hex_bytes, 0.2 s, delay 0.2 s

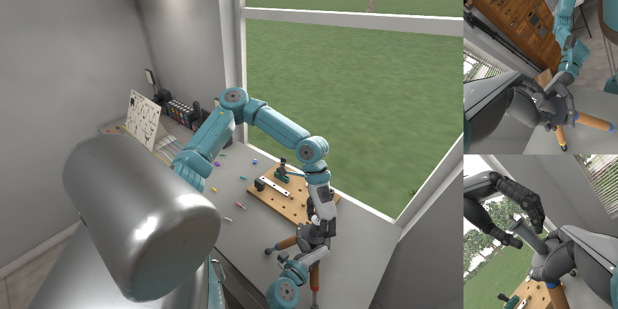R 208 630 369, 9 9 99, 100 2 -9, 36, tips 16 20 124, 23 75 125, 6 68 124. L 206 570 341, 1 100 1, -28 -1 96, 34, tips 15 -22 124, 24 -71 125, 7 -72 125. Base. Camera 863, -4 65 76, 100 6 0

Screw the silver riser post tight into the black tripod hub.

800800800800800800C8F7FE8137FD7FF7EA7F680080080080480580E8007F5481A5F800800800800800800800800800800800800
